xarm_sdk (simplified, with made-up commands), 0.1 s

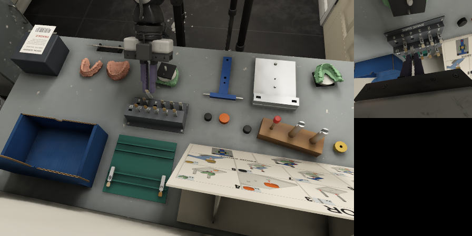R 685 -223 91, 66 -12 -74, 21 98 3, 8. Base. Camera 1018 -112 609, -42 -7 -90, 2 100 -9
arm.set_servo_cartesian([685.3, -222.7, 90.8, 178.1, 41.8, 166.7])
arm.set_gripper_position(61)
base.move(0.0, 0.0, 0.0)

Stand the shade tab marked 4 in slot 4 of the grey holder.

arm.set_servo_cartesian([688.6, -217.4, 71.9, 180.7, 48.3, 168.6])
arm.set_gripper_position(0)
